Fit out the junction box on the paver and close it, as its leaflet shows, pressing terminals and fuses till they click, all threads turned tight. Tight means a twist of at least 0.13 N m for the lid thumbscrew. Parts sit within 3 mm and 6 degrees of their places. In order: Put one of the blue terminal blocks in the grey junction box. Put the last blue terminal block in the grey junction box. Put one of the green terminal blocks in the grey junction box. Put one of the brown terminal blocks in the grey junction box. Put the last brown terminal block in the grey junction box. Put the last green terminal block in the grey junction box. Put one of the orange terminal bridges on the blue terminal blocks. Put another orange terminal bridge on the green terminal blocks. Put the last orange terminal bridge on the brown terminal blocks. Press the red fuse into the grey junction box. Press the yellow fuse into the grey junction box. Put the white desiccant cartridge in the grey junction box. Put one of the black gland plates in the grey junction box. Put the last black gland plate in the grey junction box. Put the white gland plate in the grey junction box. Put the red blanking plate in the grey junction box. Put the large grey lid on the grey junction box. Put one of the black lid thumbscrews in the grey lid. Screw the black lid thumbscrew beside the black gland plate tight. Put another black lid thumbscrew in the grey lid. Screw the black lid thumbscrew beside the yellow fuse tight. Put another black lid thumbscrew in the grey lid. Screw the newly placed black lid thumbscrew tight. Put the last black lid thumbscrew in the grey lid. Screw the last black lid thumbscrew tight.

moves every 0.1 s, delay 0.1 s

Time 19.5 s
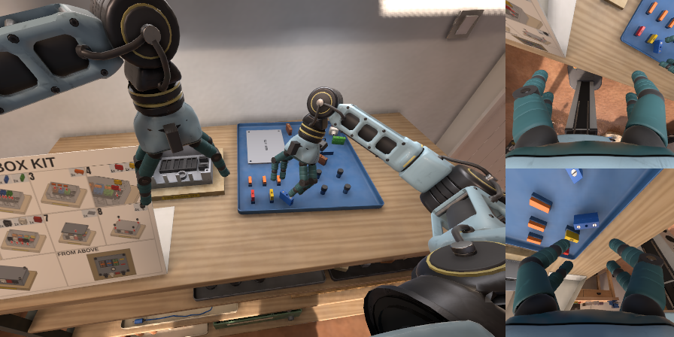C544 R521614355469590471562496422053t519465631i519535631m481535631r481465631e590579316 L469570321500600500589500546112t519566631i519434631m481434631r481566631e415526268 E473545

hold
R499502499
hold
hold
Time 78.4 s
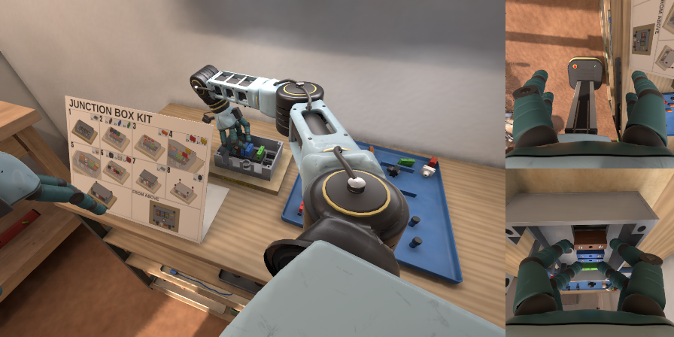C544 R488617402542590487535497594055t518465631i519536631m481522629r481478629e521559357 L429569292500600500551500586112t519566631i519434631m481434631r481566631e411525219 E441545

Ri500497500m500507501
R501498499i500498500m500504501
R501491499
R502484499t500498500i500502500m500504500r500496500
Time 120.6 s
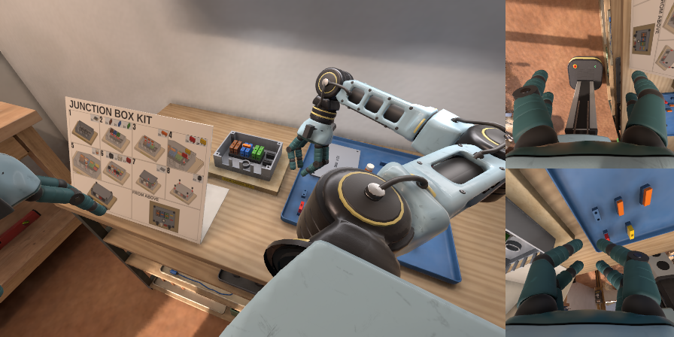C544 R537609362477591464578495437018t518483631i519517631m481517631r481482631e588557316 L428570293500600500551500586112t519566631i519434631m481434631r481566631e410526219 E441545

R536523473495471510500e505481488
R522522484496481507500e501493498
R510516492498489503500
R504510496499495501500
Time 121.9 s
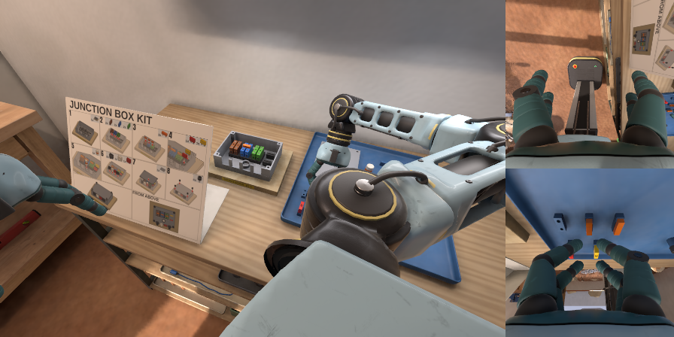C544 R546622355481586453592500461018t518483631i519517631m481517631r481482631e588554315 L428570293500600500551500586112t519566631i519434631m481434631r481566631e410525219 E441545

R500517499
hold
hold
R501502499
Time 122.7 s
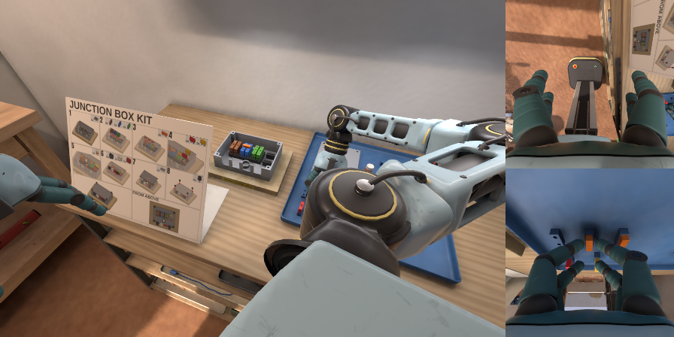C544 R546627356480587454592500460011t518487631i519514631m481514631r481485631e588554315 L428570293500600500551500586112t519566631i519434631m481434631r481566631e410525219 E441545

Rt500505500i500495500m500495500r500504500
Ri500495500m500495500
Rt500499500i500500499m500495500r500504501
Ri500500499m500495500r500504500
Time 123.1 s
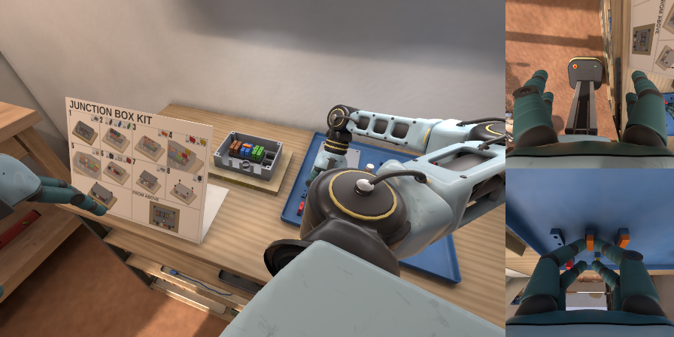C544 R546627356480587454592500460006t518490632i519512632m481509631r481489631e588554315 L428570293500600500551500586112t519566631i519434631m481434631r481566631e410525219 E441545

Rr500504500
Rr500505500
Rt500508497i500489496m500491495r500510496
Rt500520490i500471484m500473482r500527483
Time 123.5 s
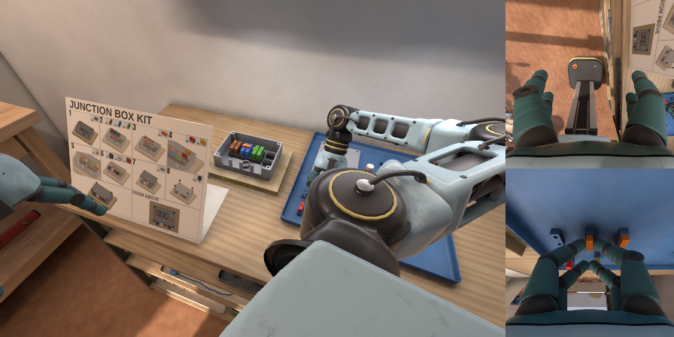C544 R546627356480587454592500460008t518488631i519512631m481506632r481492631e588554315 L428570293500600500551500586112t519566631i519434631m481434631r481566631e410525219 E441545

Rt500530481i500459469m500461466r500539467
Rt500530479i500457464m500459462r500541463
hold
Rt500529481
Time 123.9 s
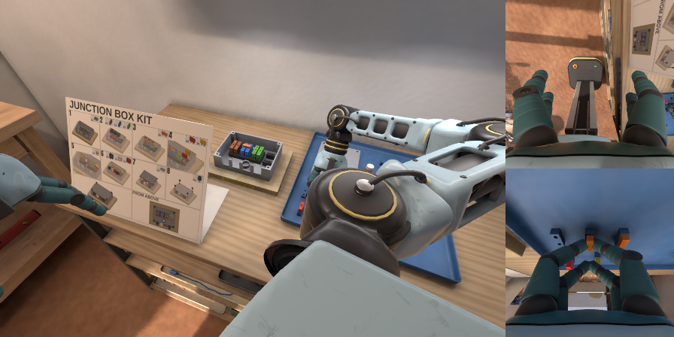C544 R546627356480587454592500460002t518492629i519510631m481504630r481495630e588554315 L428570293500600500551500586112t519566631i519434631m481434631r481566631e410525219 E441545

Rt500528481i500457463
hold
hold
R500490499
R500480499e502499496
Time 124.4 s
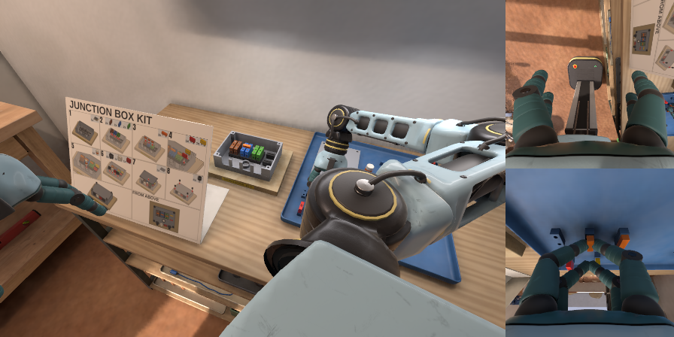C544 R546627356480587454592500460002t518492629i519510631m481504630r481495630e588554315 L428570293500600500551500586112t519566631i519434631m481434631r481566631e410525219 E441545

R500466499e503497493
R501456498e503493492 Le501499501
R501449498e501483495
R501448498e500478496
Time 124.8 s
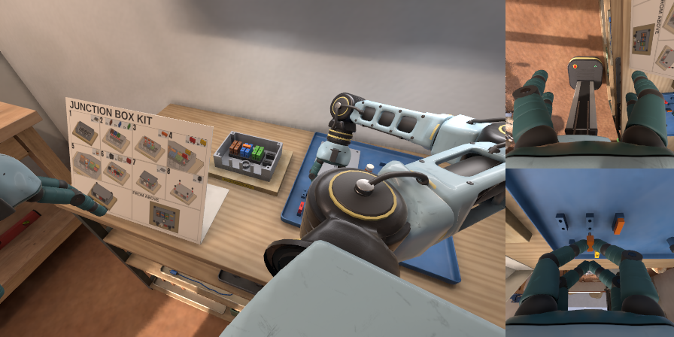C544 R546618356480587455592500460002t518492629i519510631m481504630r481495630e589553313 L428570293500600500551500586112t519566631i519434631m481434631r481566631e410525219 E441545

R500454498
R500463498e499482498
R500475498e498483500
R500485499e497485503
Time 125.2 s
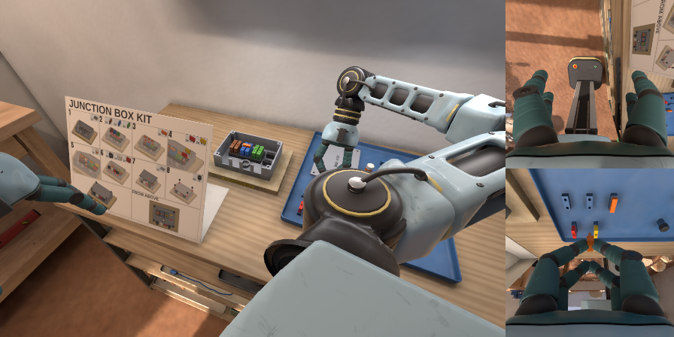C544 R546603356480587455592500460002t518492629i519510631m481504630r481495630e589547311 L428569293500600500551500586112t519566631i519434631m481434631r481566631e410525219 E441545

R500493499499500501500e498490502
hold
hold
hold
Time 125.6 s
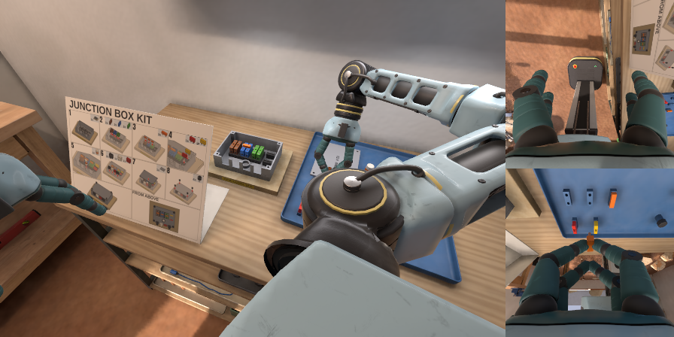C544 R546601356480587454592500460002t518492629i519510631m481504630r481495630e589543312 L428570293500600500551500586112t519566631i519434631m481434631r481566631e410525219 E441545

hold
Rt500527482i500457462
B499500499
B491499492
R501499498 B476498479
B460496465
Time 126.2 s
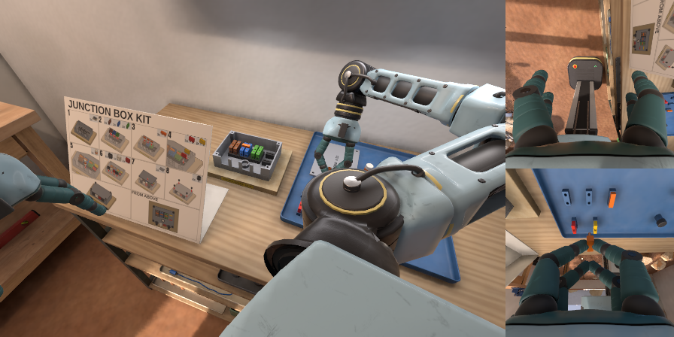C544 R546601356480587454592500460002t518492629i519510631m481504630r481495630e590543311 L428570293500600500551500586112t519566631i519434631m481434631r481566631e411525218 E441545

B450496456
B448496454
B455496460
B469497472
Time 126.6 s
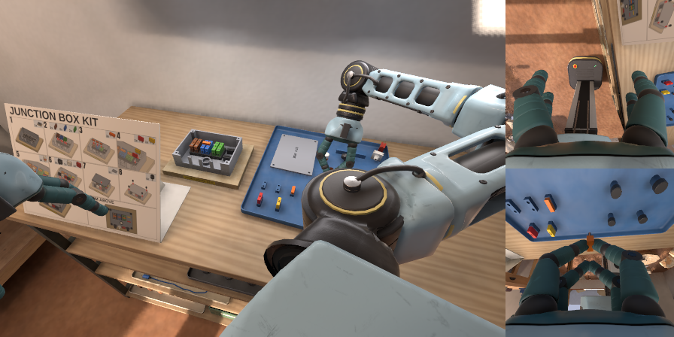C544 R546601355479586454592501460002t518492629i519510631m481504630r481495630e588543311 L429569292499600500551500586112t519566631i519434631m481434631r481566631e409525218 E441545

B486499487
hold
hold
hold
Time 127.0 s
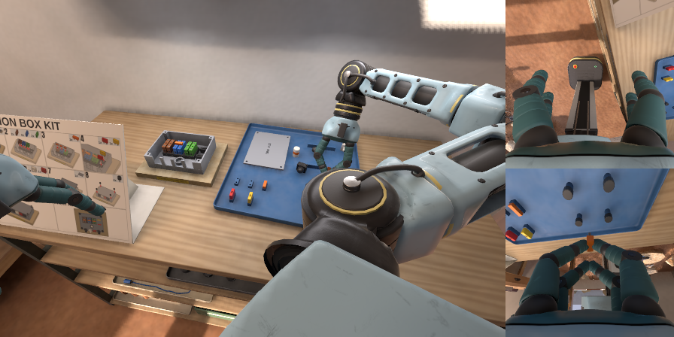C544 R545601356479587454592501460002t518492629i519510631m481504630r481495630e587543312 L427569293500600500551500586112t519566631i519434631m481434631r481566631e409525219 E441545

hold
hold
Rt501527483i500457461
hold
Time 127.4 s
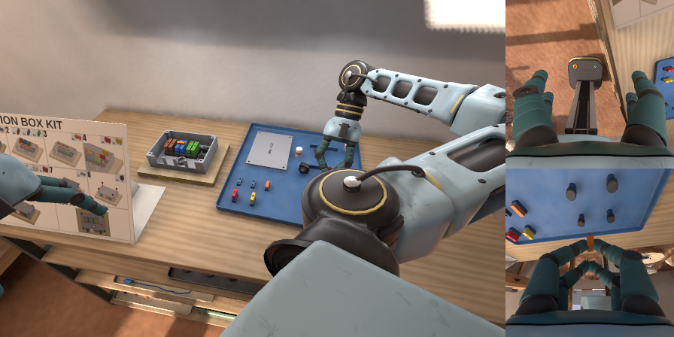C544 R546601356480586454592501460002t518492629i519510631m481504630r481495630e588543311 L428569293500600500551500586112t519566631i519434631m481434631r481566631e410525219 E441545

hold
hold
hold
hold
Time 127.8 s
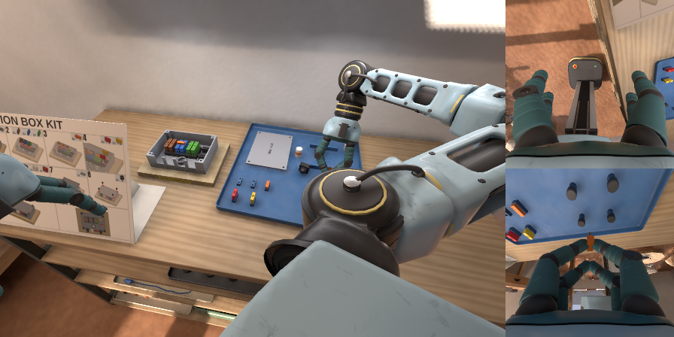C544 R546601356480586454592500460002t519492629i519510631m481504630r481495630e589543311 L428570293500600500551500586112t519566631i519434631m481434631r481566631e411525219 E441545

R490500503501504499500
R476500509502508498500
R458501517503515497500
R443502523504521496500
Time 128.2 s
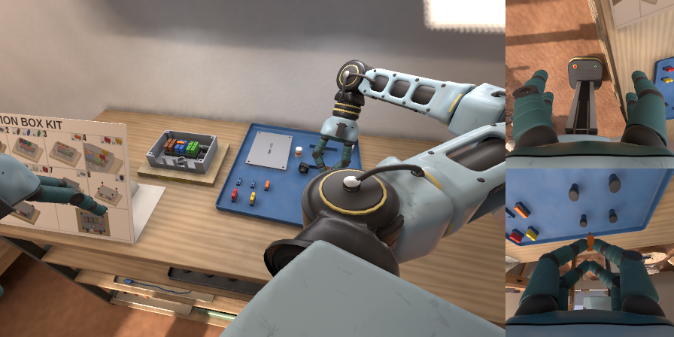C544 R543601357479587455591500458002t519492629i519510631m481504630r481495630e588543313 L428570293500600500551500586112t519566631i519434631m481434631r481566631e410525219 E441545

R432502528505525496500e484503535
R425503531505528496500e480505539
R422502533505530497500e476508542
R421502534504531498500e472509543
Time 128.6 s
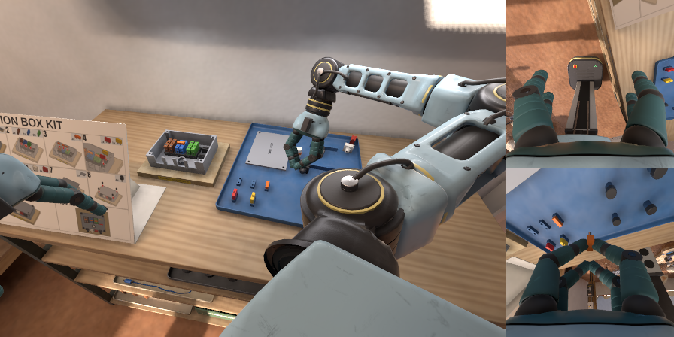C544 R525602365475590464578498438002t519492629i519510631m481504630r481495630e584543323 L428570293500600500551500586112t519566631i519434631m481434631r481566631e410525219 E441545

R421502534504531499500e468510543
R421502534503531501500e464510542
R421502534503531502500t499527484i500457460e462513540
R422501534503531503500e458514538
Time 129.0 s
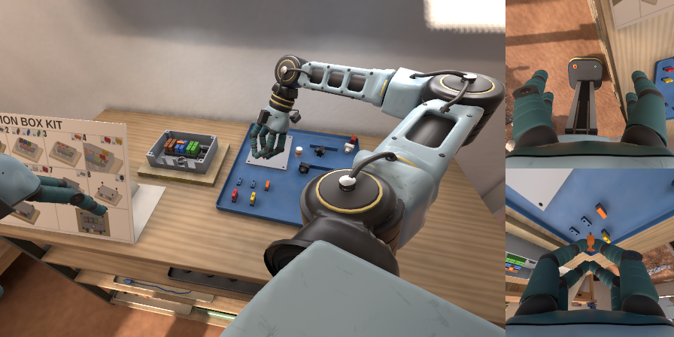C544 R501603376468592477555498417002t519492629i519510631m481504630r481495630e574546336 L428570293500600500551500586112t519566631i519434631m481434631r481566631e410525219 E441545

R422501535502531504500e455517536
R422501535502531504500
R423501535501531505500
R424501535501531506500
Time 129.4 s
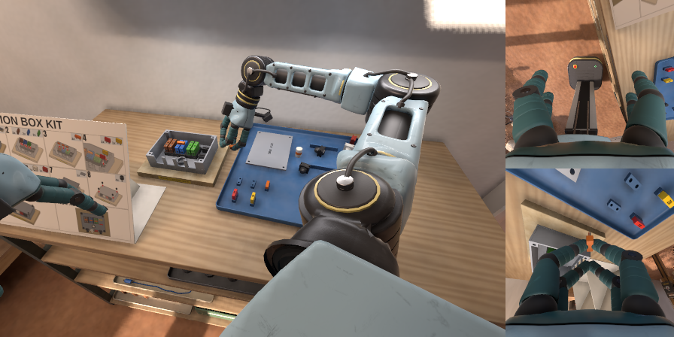C544 R474604389460591491522500403002t518491630i519509630m481504630r481495630e557552350 L428569293500600500551500586112t519566631i519434631m481434631r481566631e411525219 E441545

R426502534500530507500
R431503531500528508500
R445506525501522507500
R462509517501516505500
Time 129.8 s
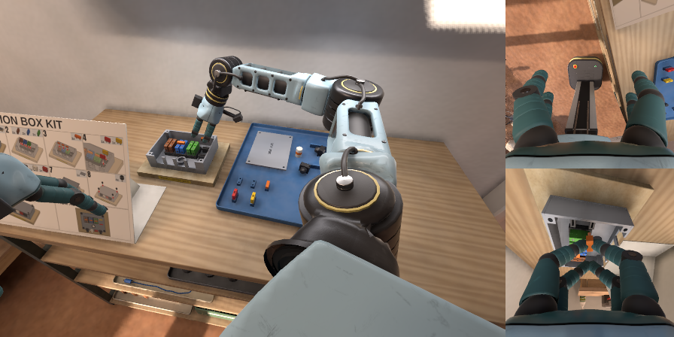C544 R454605398454589502495500400002t518491630i519509630m481504630r481495630e544557355 L429569292500600500551500586112t519566631i519434631m481434631r481566631e411525218 E441545

R478509509
R490507504
R497504501
hold
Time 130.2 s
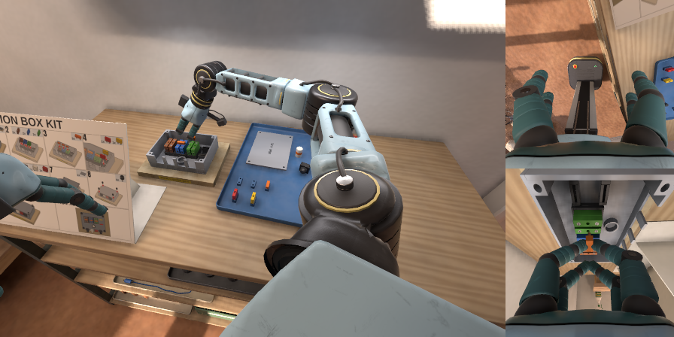C544 R444608403451587508482500402002t518491630i519509630m481504630r481495630e536560357 L429569292500600500551500586112t519566631i519434631m481434631r481566631e411525218 E441545

hold
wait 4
R501499498
hold
hold
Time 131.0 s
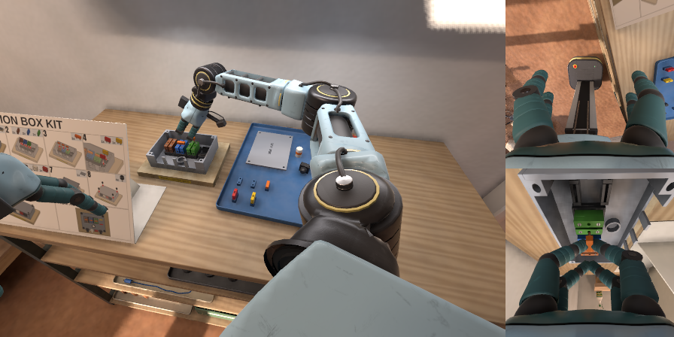C544 R444609403451587509482500402002t518491630i519509630m481504630r481495630e536560357 L429569292500600500551500586112t519566631i519434631m481434631r481566631e411525218 E441545

hold
R501500499
R501502499499501499500
R501504500498501499500
R500505500498501499500
R500506500e495498501
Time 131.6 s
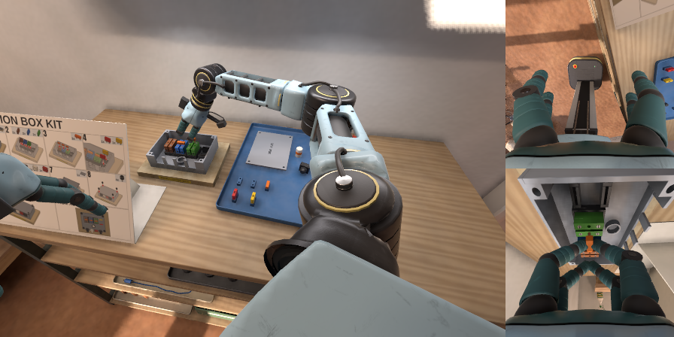C544 R444610403452587508481499402002t518491630i519509630m481504630r481495630e536560357 L429569292500600500551500586112t519566631i519434631m481434631r481566631e411525218 E441545

R500506499e496498501
R501506499
R501506498
R501506498
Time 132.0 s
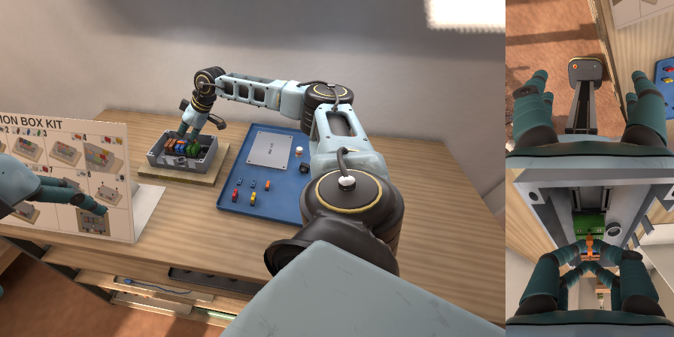C544 R444612403452587508481498402002t518491630i519509630m481504630r481495630e535560357 L429569292500600500551500586112t519566631i519434631m481434631r481566631e411525218 E441545

R501506498
R500505499
R501503499
hold
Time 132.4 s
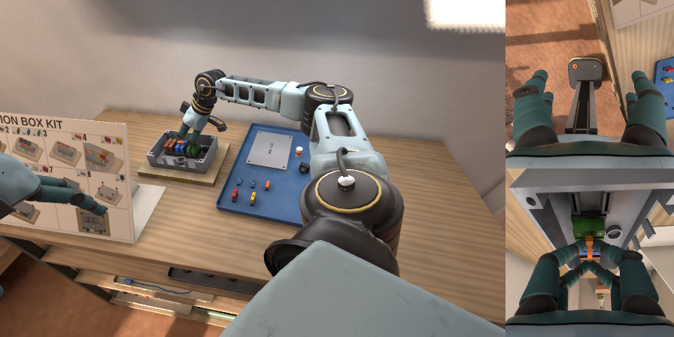C544 R444613404452587508480498402002t518491630i519509630m481504630r481495630e535560357 L429569293500600500551500586112t519566631i519434631m481434631r481566631e411525219 E441545

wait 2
R500500499
R500498499
R500496499
R500495499
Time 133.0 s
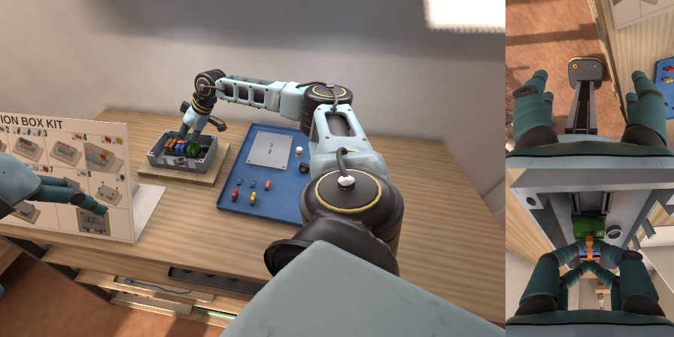C544 R444613404452587508480498402002t518491630i519509630m481504630r481495630e535560357 L429569293500600500551500586112t519566631i519434631m481434631r481566631e411525219 E441545

R500496498500500500500
R500498498
R500501498
R500504498
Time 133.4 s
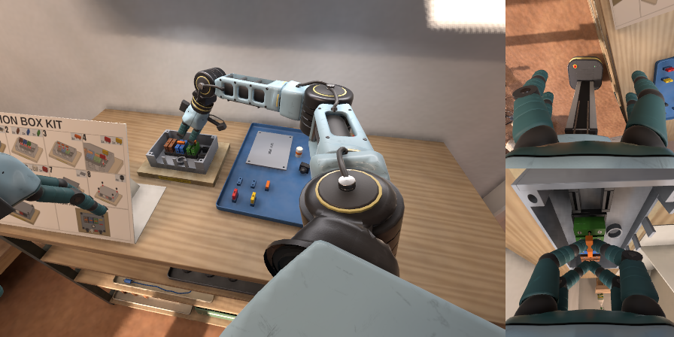C544 R444612403452587508480498402002t518491630i519509630m481504630r481495630e535560357 L429569292500600500551500586112t519566631i519434631m481434631r481566631e411525218 E441545

R500505499
hold
hold
hold
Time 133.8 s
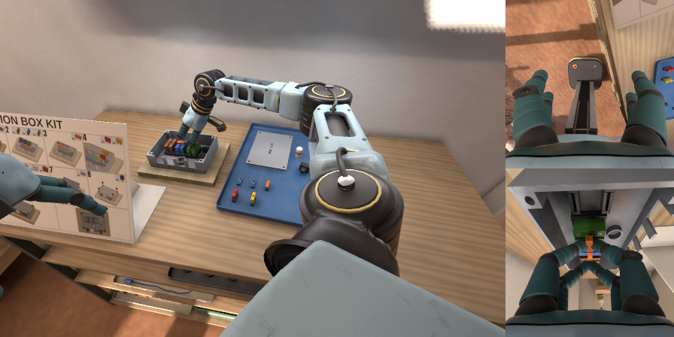C544 R444614403452587508480498402002t518491630i519509630m481504630r481495630e534560357 L429569292500600500551500586112t519566631i519434631m481434631r481566631e411525219 E441545

R501499498
hold
hold
Rt501519490i499468478m500471479r500529479
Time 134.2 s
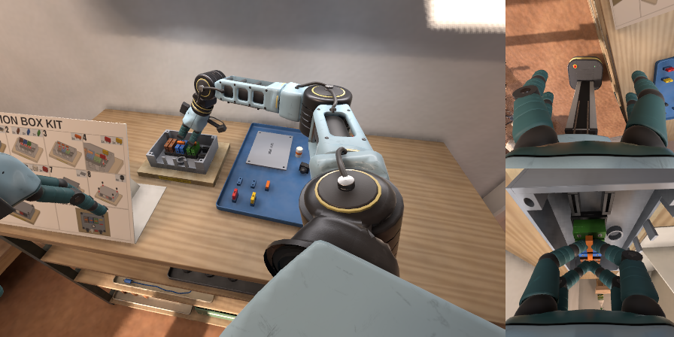C544 R444614403452587508480498402002t518491630i519509630m481504630r481495630e535560357 L429569292500600500551500586112t519566631i519434631m481434631r481566631e411525218 E441545

Rt500505498i500492496m500492496r500508496
Rt500498500i500502500m500502500r500498500
Rt500497500i500504500m500504500r500497500
Rt500495500i500504500m500504500r500496500
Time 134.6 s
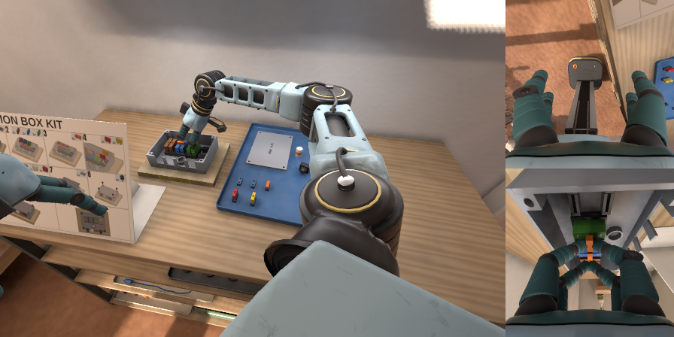C544 R444614403452587508480498402005t518490630i519511630m481505630r481493631e535560357 L429569292500600500551500586112t519566631i519434631m481434631r481566631e411525218 E441545

hold
Rt500498500m500506500r500495500
Rm500506500r500495500
R501496498t500498500i500503500m500508500r500494500
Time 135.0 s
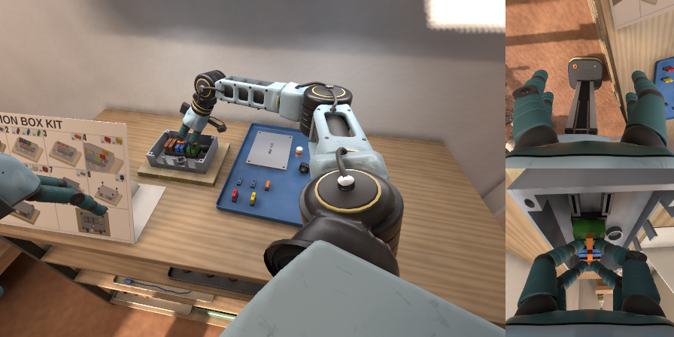C544 R444614403452587508480498402013t518485630i519514630m481509630r481489631e535560357 L429569292500600500551500586112t519566631i519434631m481434631r481566631e411525218 E441545

R504486496500498499500i500503501m500506501
R512478491501492498500
R528478481501481495500t500499501
R543483471502470492500r500499500
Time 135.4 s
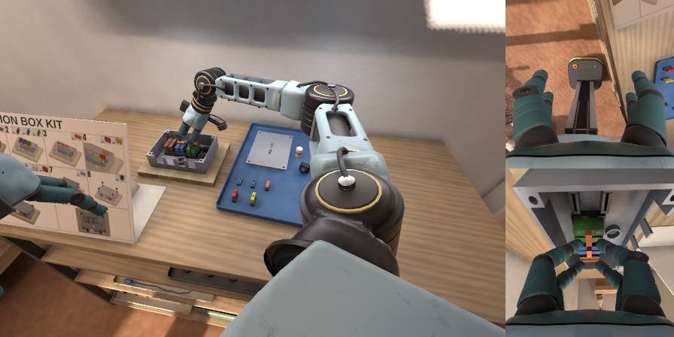C544 R446610402453588506484499401017t518483631i519517631m481517631r481484631e537559356 L429569292500600500551500586112t519566631i519434631m481434631r481566631e411525218 E441545

R556490464502462491500
R563495460501457491500
R567498458500454493500
R568499458499453495500
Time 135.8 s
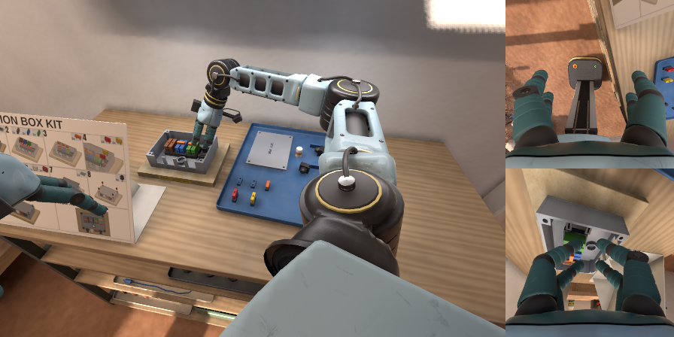C544 R462607392461592492522501402018t518483631i519517631m481517631r481483631e549555353 L429569292500600500551500586112t519566631i519434631m481434631r481566631e411525218 E441545

R569499458497453497500
R570500458496453499500
R571500459494453501500
R571503460493453503500
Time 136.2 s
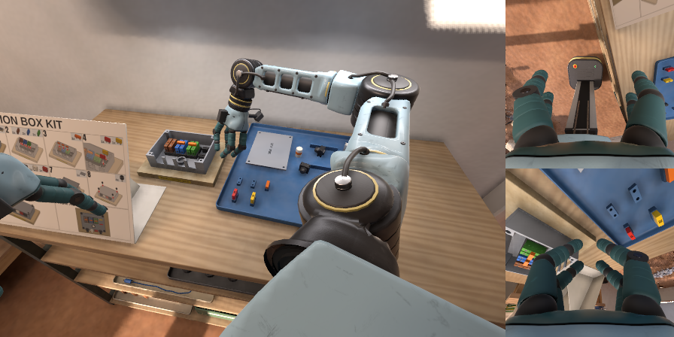C544 R481607381471593477560499420018t518483631i519517631m481517631r481483631e559551349 L428569292500600500551500586112t519566631i519434631m481434631r481566631e411525218 E441545

R568510463492455505500e526490480
R560518467491459506500e520496484
R545524476492467505500e510501492
R529524484494476504500e501501499
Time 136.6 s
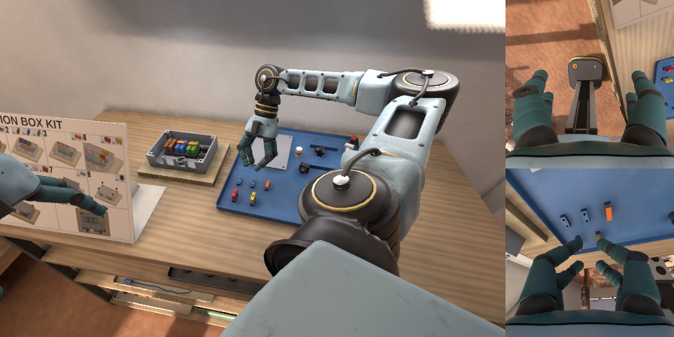C544 R503611369483589458592499461018t518483631i519517631m481517631r481483631e569548341 L428570293500600500551500586112t519566631i519434631m481434631r481566631e410525219 E441545

R515519492496485502500e497503503
R506512496e497503503
Re497503503
R501502498
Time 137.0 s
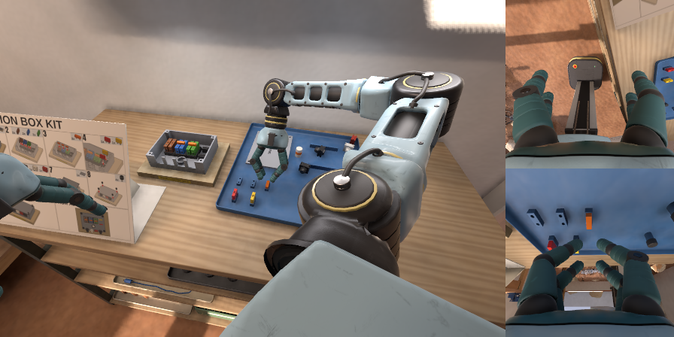C544 R509616366488587451597500476018t518483631i519517631m481517631r481483631e569548341 L428570293500600500551500586112t519566631i519434631m481434631r481566631e411525218 E441545

R501501498500500500500
hold
hold
hold
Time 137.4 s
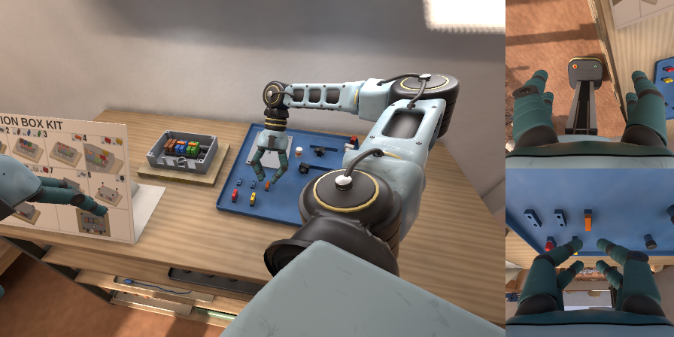C544 R509618366489586451597500477018t518483631i519517631m481517631r481483631e568549342 L428570293500600500551500586112t519566631i519434631m481434631r481566631e410525219 E441545

R499506499
R499513499500501500500
R498520499
R499522499
R500521499501501501500
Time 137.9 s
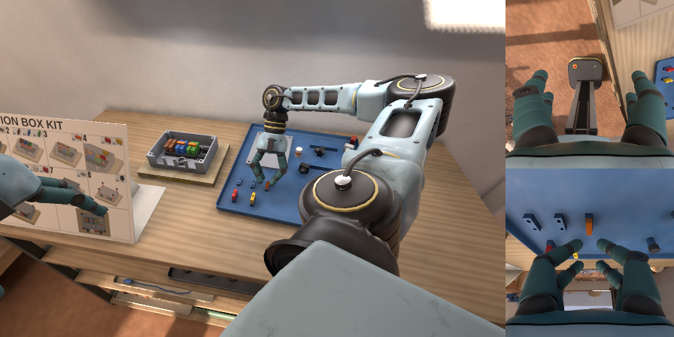C544 R508621366489586451597500477018t518483631i519517631m481517631r481483631e568549343 L428570293500600500551500586112t519566631i519434631m481434631r481566631e410525219 E441545

R500517499
hold
hold
hold
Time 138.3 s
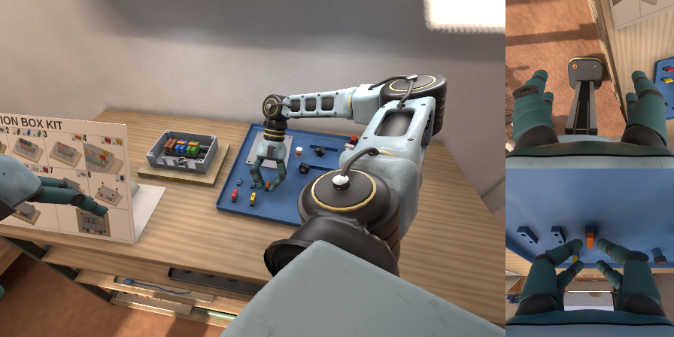C544 R508627366487586451597501476018t518483631i519517631m481517631r481483631e566550344 L428570293500600500551500586112t519566631i519434631m481434631r481566631e410525218 E441545

Rt500506500i500494500m500494500r500504501
hold
Rt500506500
Rt500506500i500494500m500494500r500506500
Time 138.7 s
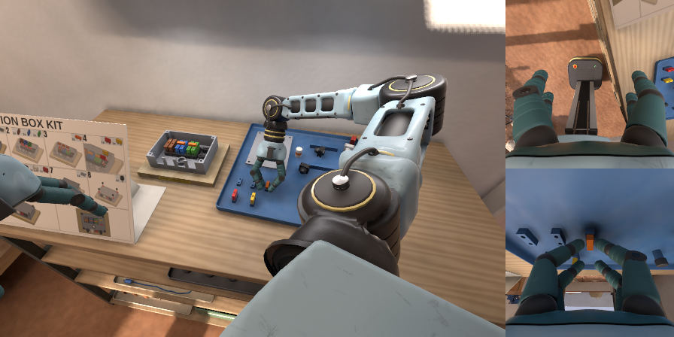C544 R508627366487587452597501476009t518488632i519513631m481513631r481485631e566550344 L428570293500600500551500586112t519566631i519434631m481434631r481566631e410525219 E441545

Rt500506500i500494500m500494500r500506500
Rt500501500i500499500m500494500r500506500
Rt500500499m500495500r500506500
Rt500509496i500488495m500491496r500509496
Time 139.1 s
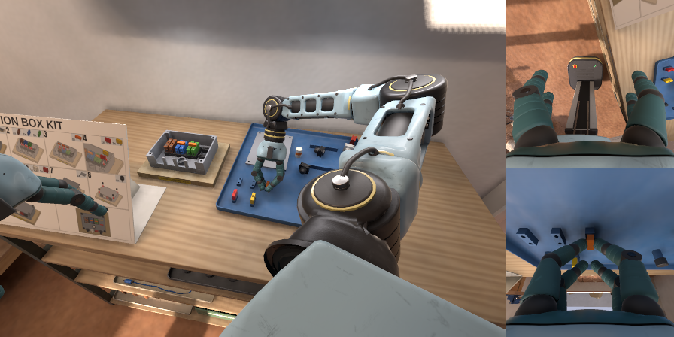C544 R508627366487587452597501476006t518490632i519512633m481507631r481491632e566550344 L428570293500600500551500586112t519566631i519434631m481434631r481566631e410525219 E441545

Rt500522489i500469483m500475484r500526484
Rt500531480i500457467m500462467r500538468
Rt501533477i500454460m500460462r500540463
hold
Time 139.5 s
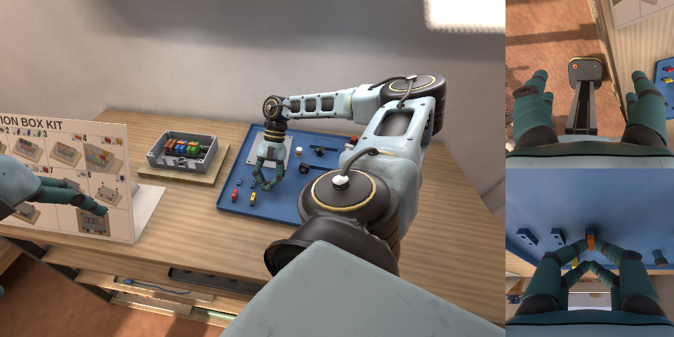C544 R508627366487587452597501476002t518492631i519511632m481504630r481494630e566550344 L428570293500600500551500586112t519566631i519434631m481434631r481566631e410525219 E441545

Rt501531478m500461463
Rt500531478
hold
hold
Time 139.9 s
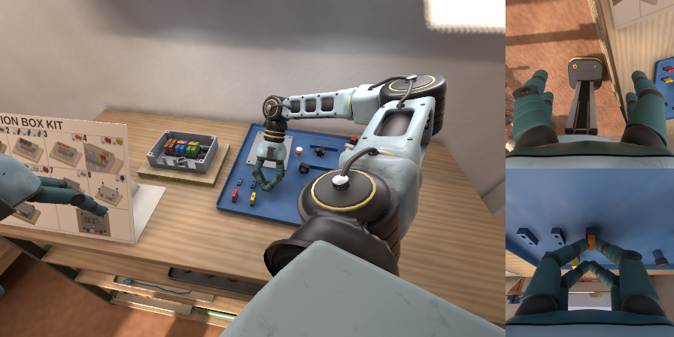C544 R508627366487587452597501476002t519493631i519511632m481504630r481495630e566550344 L428570293500600500551500586112t519566631i519434631m481434631r481566631e411525219 E441545

R501492499
R500483499
R497470500500501499500
R491460502501503499500
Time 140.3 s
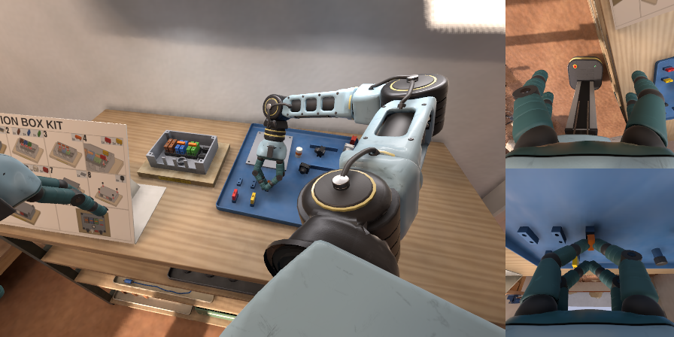C544 R508625366487587452597501476002t518493630i519511632m481504630r481495630e567549343 L428570293500600500551500586112t519566631i519434631m481434631r481566631e411525218 E441545

R476454508503513497500
R459453516505523495500
R442461523507532494500
R431471529507537495500
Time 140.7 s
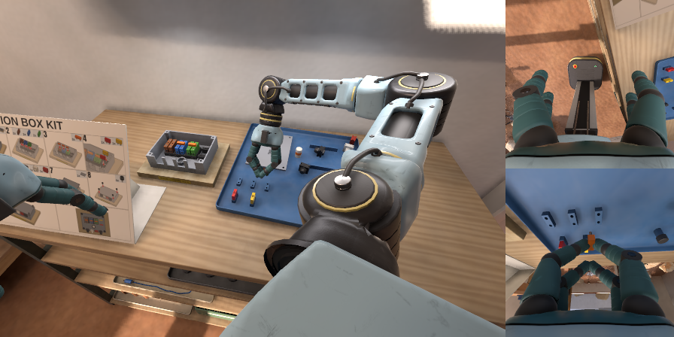C544 R503613369485588455594499466002t518493630i519511632m481504630r481495630e567549343 L428570293500600500551500586112t519566631i519434631m481434631r481566631e410525219 E441545

R425483532507539496500
R422491534506540498500
R421496535505541499500
R421497535504541501500
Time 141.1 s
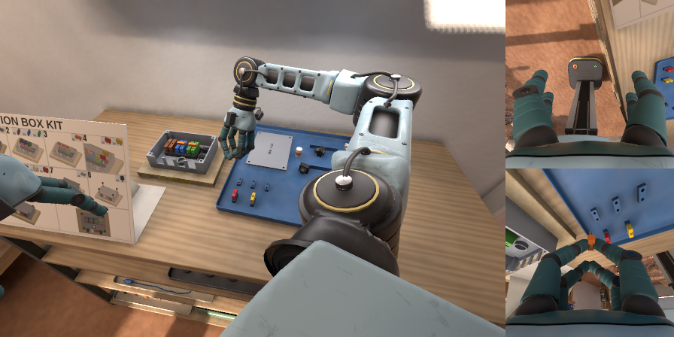C544 R481606379476592470574497433001t518493630i519511632m481504630r481495630e556553350 L428570293500600500551500586112t519566631i519434631m481434631r481566631e411525219 E441545

R421498536503541503500t500530480i500454459
R422498536503541505500
R423499536502541506500
R424498536502541508500e442507507
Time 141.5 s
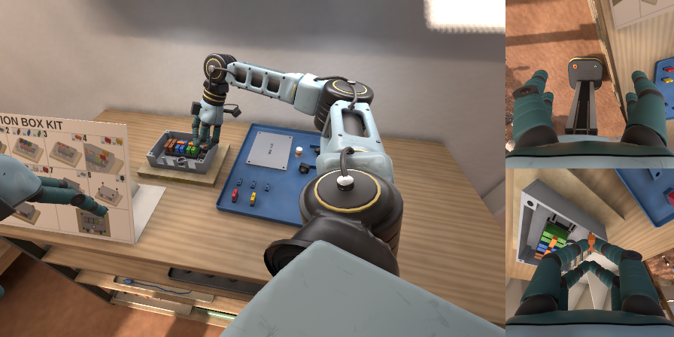C544 R454606392464592487535500406002t518493630i519511632m481504630r481495630e536559357 L429570292500600500551500586112t519566631i519434631m481434631r481566631e411525218 E441545

R427499535500540509500
R432501534500537510500
R447506526500529509500
R463510518501520507500
